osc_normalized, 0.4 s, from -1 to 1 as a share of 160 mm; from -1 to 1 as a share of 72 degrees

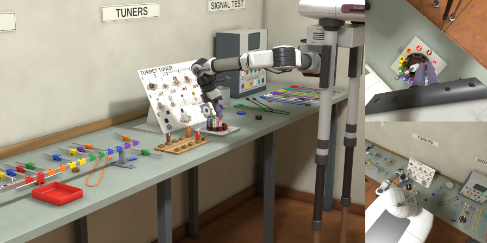R 518 328 86, -22 -31 -93, -81 59 0, 8. Base. Camera -793 2336 659, 58 -78 -24, -80 -60 -1

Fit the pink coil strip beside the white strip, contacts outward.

[0.001, 0.000, -0.053, 0.000, 0.000, 0.000, 0.91, 0.000, 0.000, 0.000]
